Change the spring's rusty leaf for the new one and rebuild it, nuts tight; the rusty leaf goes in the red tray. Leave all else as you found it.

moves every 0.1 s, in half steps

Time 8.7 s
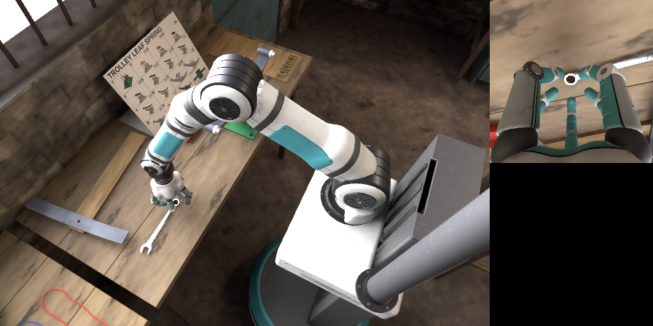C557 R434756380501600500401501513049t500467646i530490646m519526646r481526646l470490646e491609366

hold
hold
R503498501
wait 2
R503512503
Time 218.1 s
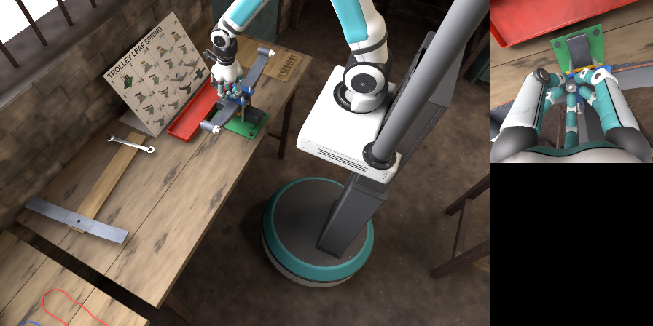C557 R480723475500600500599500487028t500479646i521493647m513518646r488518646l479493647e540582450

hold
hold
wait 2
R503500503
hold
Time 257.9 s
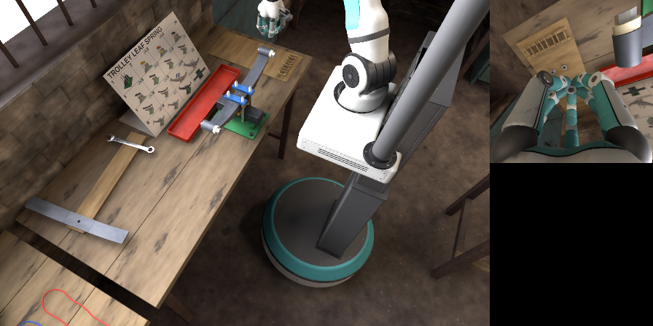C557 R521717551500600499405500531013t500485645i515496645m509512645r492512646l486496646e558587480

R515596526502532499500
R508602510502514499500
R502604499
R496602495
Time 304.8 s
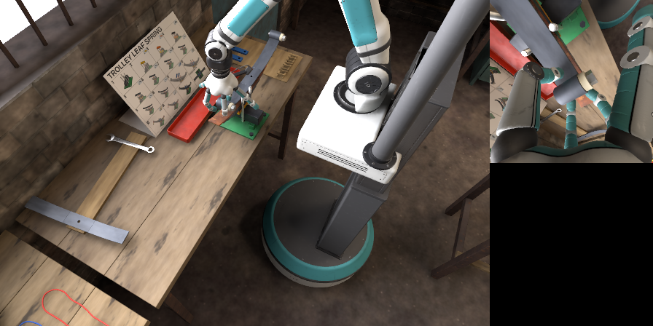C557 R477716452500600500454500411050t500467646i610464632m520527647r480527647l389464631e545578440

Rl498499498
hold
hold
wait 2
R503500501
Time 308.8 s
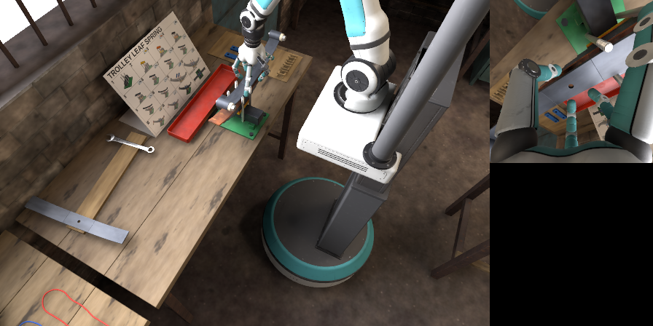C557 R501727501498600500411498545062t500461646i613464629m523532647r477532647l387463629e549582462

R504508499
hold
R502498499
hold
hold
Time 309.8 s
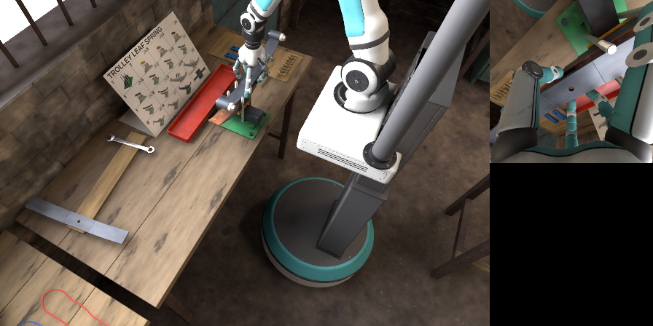C557 R501728501498600501411498545053t500466646i613464629m520528647r480528647l387463629e548582462

Rt500505500m497496500r503496500
Rt500505500m497495500r503496500
Rt500501500m499499500r500499500
Rt500504498i499500501m497496498r502496498l501501501
Rt500509496i496501504m495493496r505493496l503501503
Rt500512495i494502505m494490495r506490495l507502506
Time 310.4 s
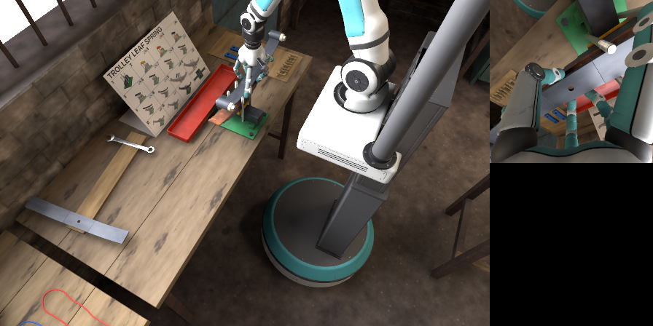C557 R501728501498600501411498545047t500469646i612464630m518526647r482526646l389464631e548582462

Ri494502505l506502505
Ri494502505l506502505
Ri494502505r505491497l506502505
Ri494502504l506502505
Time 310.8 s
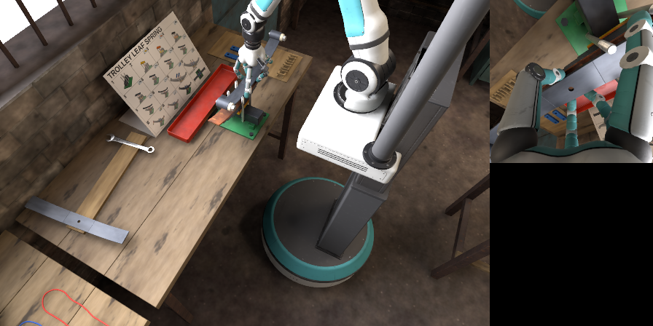C557 R501728501498600501411498546046t500470646i605466636m518526646r482525646l395466636e548582462

Ri494502504l506502504
Ri494502504l503501502
Ri493502504m496490496
Ri493502504r504491496l504502502
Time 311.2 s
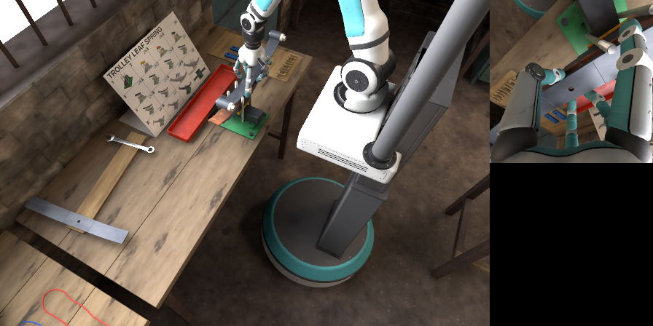C557 R501728501498600501411498546046t500470646i598468641m518526646r483525646l400466639e548582462

Ri494502504
Ri494503503l504502503
Rt500511495l506503504
Ri497502502
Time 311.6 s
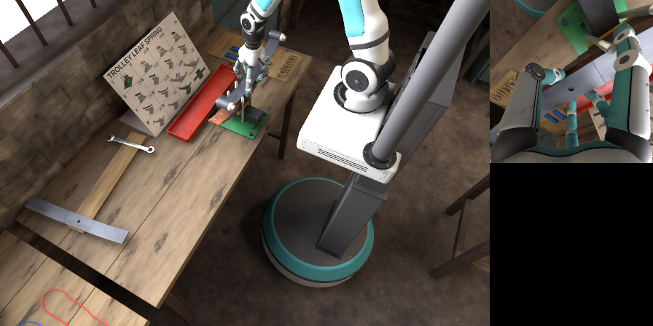C557 R501728501498600501411498546046t500470646i593469643m518526646r482526646l402467641e548582462

Ri496502502l503502502
hold
Rt500506498i498501501m498495498r502495498
Rt500500501i501500500m500499500r500499500l500501500
Rt500499500m501500500r500501500l501500500
Rm501500500l501500500
Rt500499499m501501500r499500500l500501500
Ri500500499r499501500l501501501
Rt500496500i499501500m503503500r497503500l499501500
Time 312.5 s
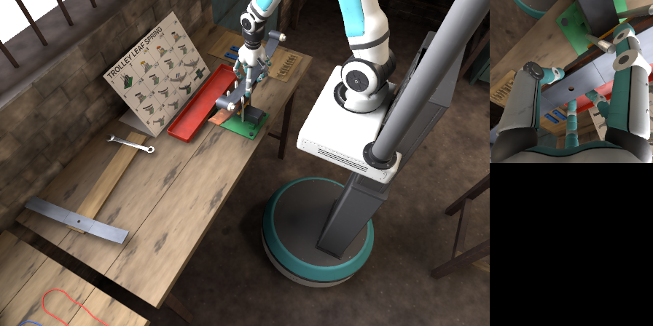C557 R501728501498600501411498546051t500467646i593468643m519528647r481528647l405467642e548582462

Ri500501500l501501501
Ri500501500m501502500l500501500
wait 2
Rl500501501
hold
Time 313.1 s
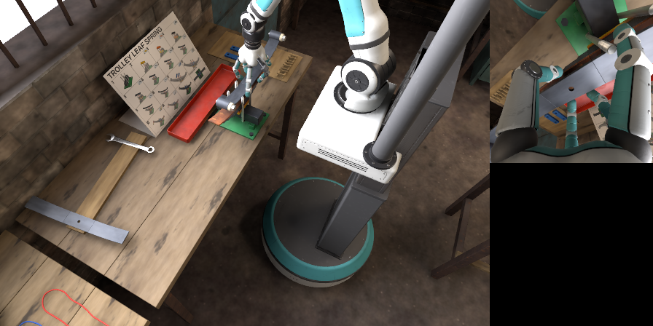C557 R501728501498600501411498545057t500464646i593468643m521530647r479530647l404467642e548582462

hold
Ri500501501l502501501
R503500501l504502502
hold
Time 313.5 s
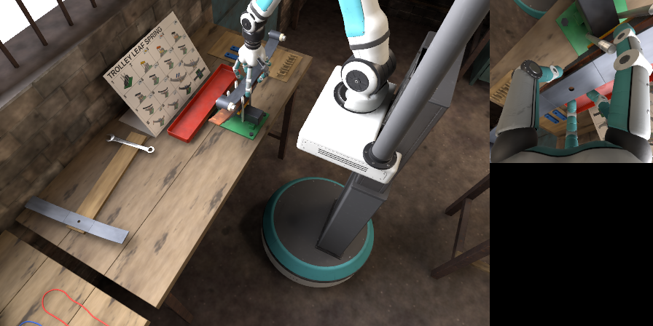C557 R501728501498600501411498545057t500464646i594468643m521530647r479530647l405468643e548582462

Rl499500499
Ri498502501l497500498
hold
Ri498502501l498499499
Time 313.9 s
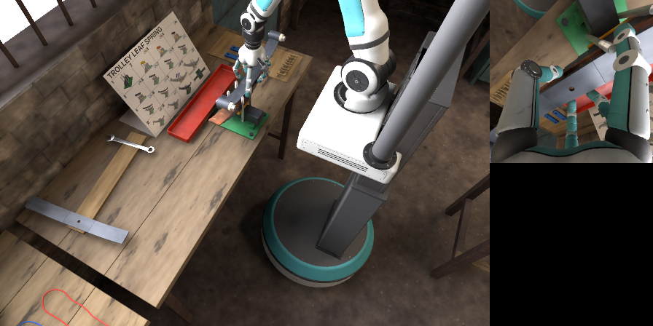C557 R501728501498600500411498545057t500464646i593469643m521530647r479530647l404468642e548582463

Rl500499500
Ri498502501
Rt500502500i519495487m499497500r501498500l484496488
Rt500504500i520495486m498495500r502495500
Rt500504500m498495500
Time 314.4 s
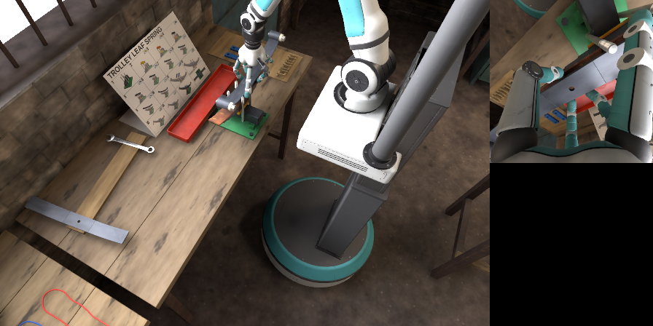C557 R501728501498600501411498545052t500467646i609465633m520528647r480528647l391464632e548582463

Rt500504500m497495500r503496500
Rt500504501i502499498m500499500r500499500l498500498
Rt500501500m499498499r501498499
Rt500505498i499500501m496494498r503495498l501501501
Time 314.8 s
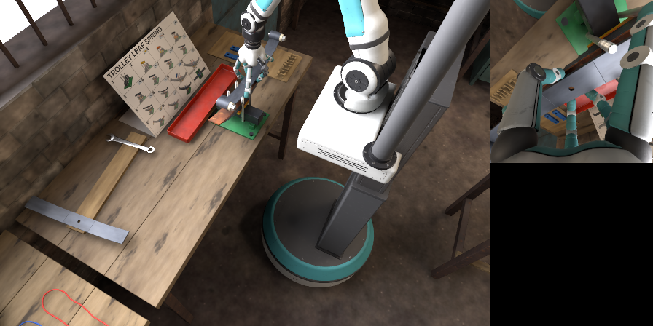C557 R501728501498600501411498546049t500468647i613463629m519527647r481527647l389464631e548582463

Rt500509495i496501504m494491496r506491496l503501503
Rt500511495i493502506m493489495r507490496l505502504
Ri493502506r506491496l506502505
Rt500511495i494502505r506491496l506502505
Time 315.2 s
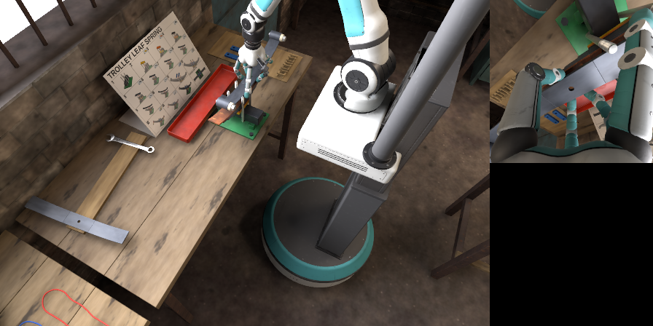C557 R501728501498600501411498546046t500469646i606465635m517526646r483525646l395466636e548582463

Ri494502505r505491496l506502505
Ri494502505
hold
hold
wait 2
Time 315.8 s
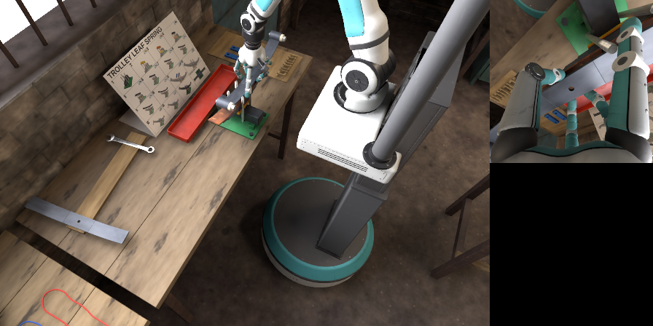C557 R501728501498600501411498546046t500469646i600467640m518525646r483525647l399467639e548582463

Rm496489496r504490497
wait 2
Rt500506498m498494498r502495498l501501501
Rt500501500i500501500m499500500r500500499l500501500
Rt500499500i500501500m500501500r500501500l500501500
Ri501500500r500501500l499500500
Rt500499500i499500500m501500500r499500500l499500500
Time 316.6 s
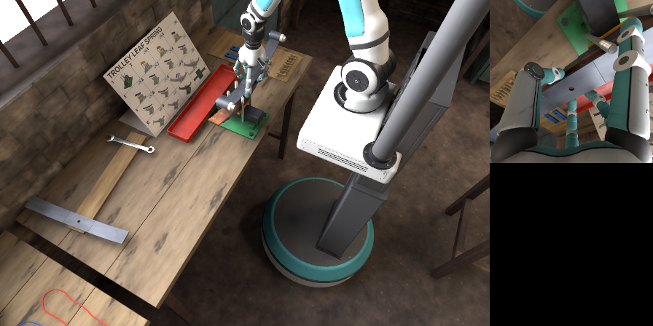C557 R501728501498600501411498546049t500468646i601467639m518528647r482527647l400467640e548582463

Rt500499500i500499500m501500500r499500500
Rt500496499i501499499m503503499r497503499l499500499
Ri502499499
Rt500498500l498500499
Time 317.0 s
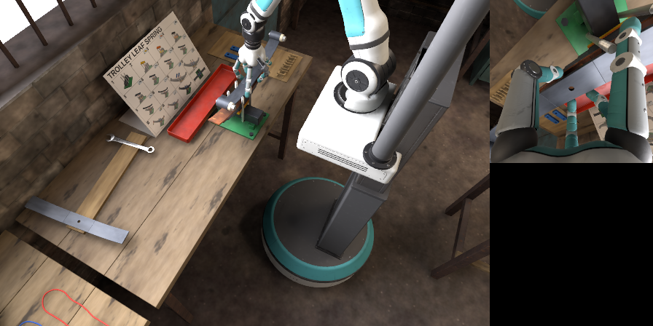C557 R501728501498600501411498546056t500464646i600467640m520530646r480530646l401467641e548582463

Ri502500499m501501500r499501500l499500500
Ri500501500
Rl497500498
Ri499500501
Ri502499499
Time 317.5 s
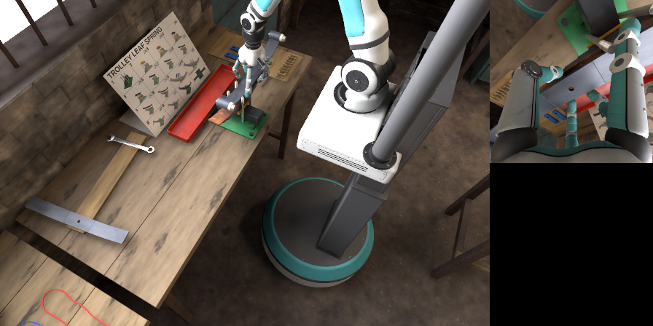C557 R501728501498600501411498546057t500465646i600467640m521530646r479530646l399467639e548582463

R502500499i502499499l499500500
Ri501500500
Rl501500501
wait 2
Ri501500499
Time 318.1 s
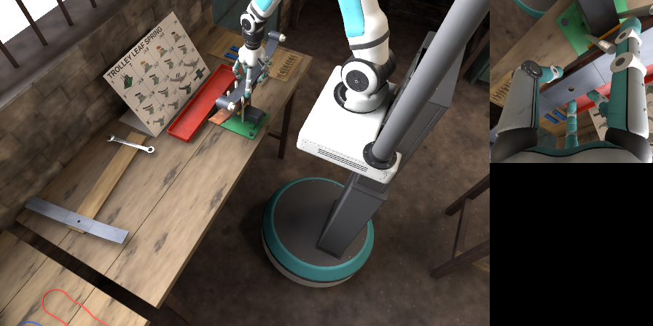C557 R501728500498600501411498545057t500465646i600467640m521530646r479530646l399467639e548582463

Ri502499499
hold
hold
Rt500501500i513496489m500499500r500499500l488497490
Rt500504500i512497490m498496500r501497500
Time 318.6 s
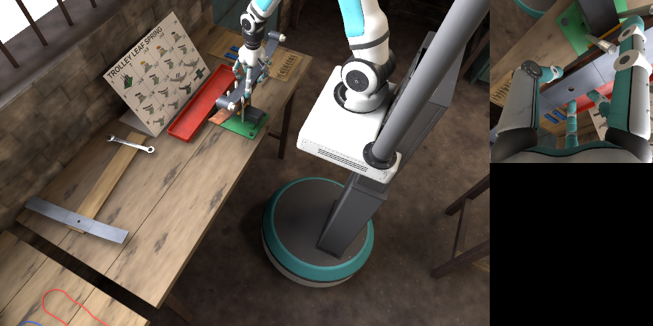C557 R501728501498600501411498546057t500465646i603466637m521530646r479530646l397466638e548582463

Rr502497501l490497491
Rt500504501r502497501
Rt500504500m498496500r502497500
Rt500499500m501500500r503495500
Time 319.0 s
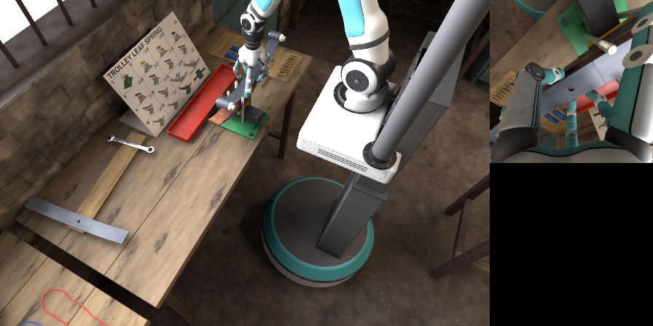C557 R501728501498600501411498545050t500468647i613464629m520527647r481527647l388463629e548582463

Rt500503499m499498499r502497499
Rt500508497i497501503m497495498r504495498l503501503
Rt500513495i494502505m494492496r505492496l506502505
Rm494491497r505491496
Rt500512495i494502505r505491496l506502505
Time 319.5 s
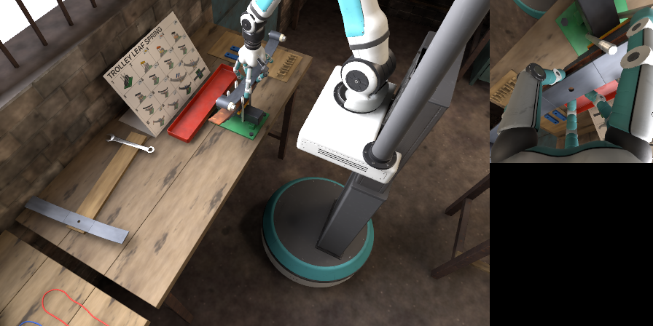C557 R501728501498600501411498545046t500470646i607465634m518526646r482526646l393465633e548582463

R503498501i494502505m495491497r505491496l506502505
Ri494502505l506502505
Ri494502504l506502504
Ri494502504l506502504
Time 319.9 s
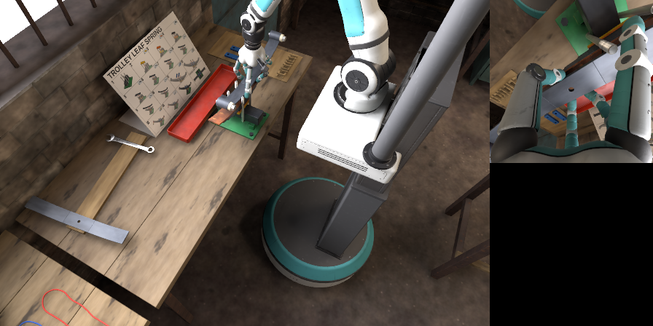C557 R501728501498600501411498546045t500470646i601468639m518526646r483526646l399467639e548582463

Ri495501503r504491497l506502504
Ri494502504m496491497l506502504
Rl506503504
hold
hold
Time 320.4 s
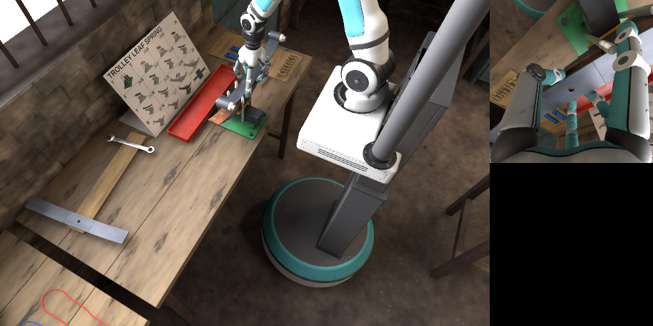C557 R501728501498600501411498546046t500471646i596468642m518526646r483526646l405468642e548582463

hold
Rt500514494i499501501m495488495r505488495
Rt500522489i500501500m491482491r509482491l502502501
Rt500525486m489480489r511479489
Rt500526486m489479489r511479489l503502502
Ri498501501l504502502
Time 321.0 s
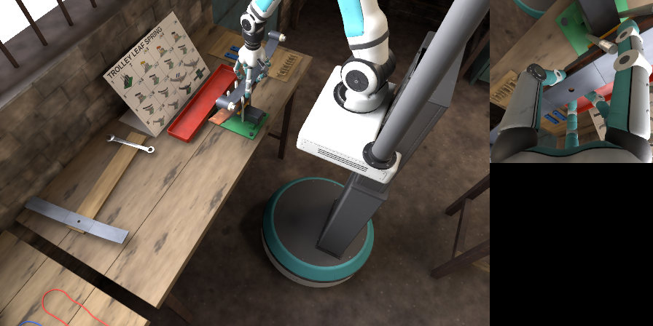C557 R501729501498600501411498546042t500472646i597468641m516525646r484525646l405468642e548582463

Ri497502502
Ri496502502m491480490r508480490
Rm496485493r506481491l504503502
Ri496501502m496494496r509482490
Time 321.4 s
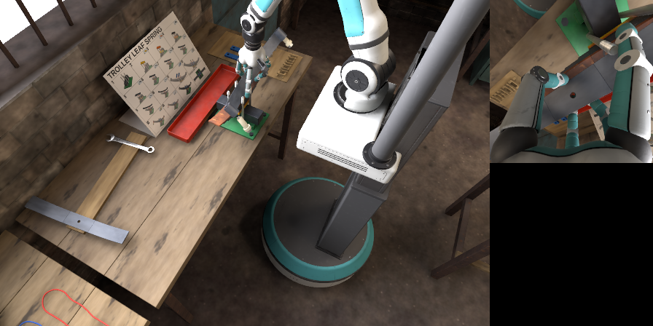C557 R501729501498600501411498546020t500484641i595469642m509509638r487522645l408467643e548582463

Rt500520488i495501502m496497498r510480489
R503494497t500508497i495501502m495495498r508487493l503504502
R503496497t500503500m496493497r503493498
Rt500505498m496492496r504493497
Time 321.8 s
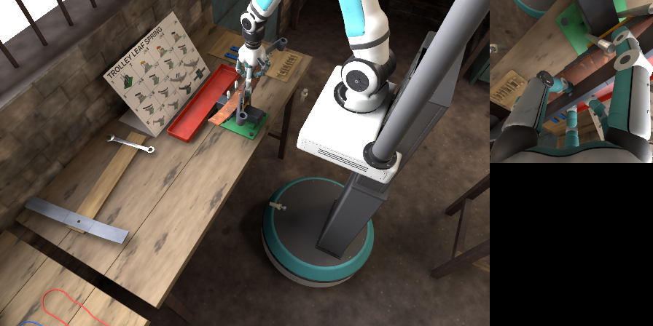C557 R501728501497600501411497546006t500492639i590470644m507509639r493511640l410468644e548582462

Rt500508496i498501501m494490495r506491496
Rt500511495m493489495r507490495
Rt500512495m493488494r507489495
Rt500513493i506498497m493488493r508489494l494498497
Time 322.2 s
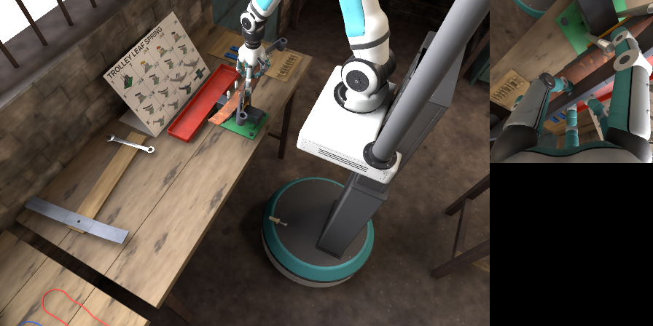C557 R501727501497600501411497546004t500492641i590470644m506509641r494510642l410468644e548582462

Ri512496493l488496493
Ri514496492l486496492
Ri514496491l489497492
Ri510497492r507489492l493498494
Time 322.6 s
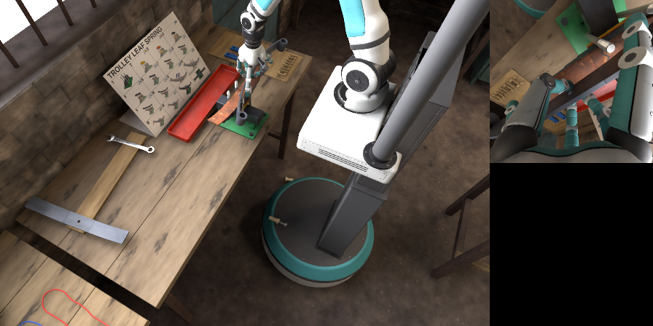C557 R501727501498600501411497546004t500492642i605465636m507508641r494510642l396464636e548582462

Rl495499495
Ri504498495l494498494
Ri504499496
hold
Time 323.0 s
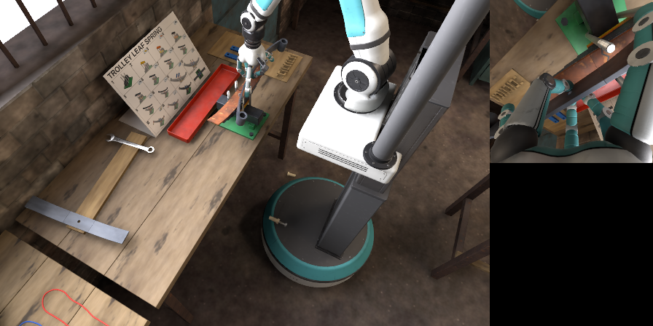C557 R501727501498600501411498545004t500492642i610463630m506508641r494509642l391462630e548582462

hold
hold
hold
hold
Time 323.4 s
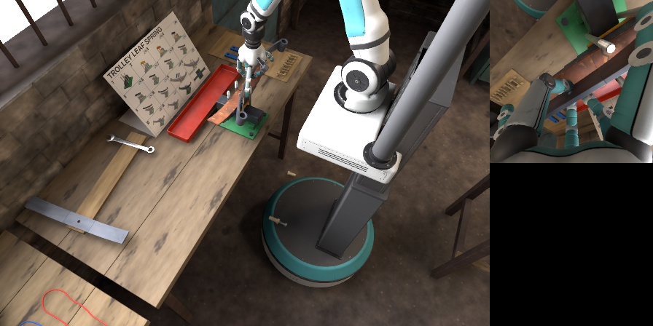C557 R501727501498600501411498545004t500492642i611463629m506508641r494509642l390462630e548582462

hold
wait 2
Rt500494504i501500500m504506505r496504504l497502499
R502502499t500497502i500501501m502504503r498502502l499502501
R502498499t500501499i497502503m500501501r500499500l502503503
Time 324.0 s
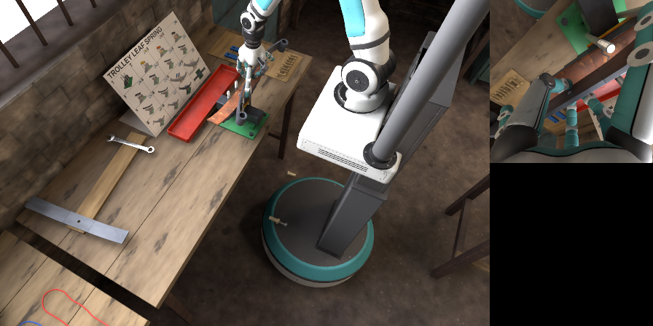C557 R501727501498600501411498545010t500489644i612463629m508511644r492511644l388463629e548582462

R502494499i494502505l506503505
R504490499t500504498i494502505m498497498r502496498l506502505
R504488501i494502505l506502505
R503488501i494502505l506502505
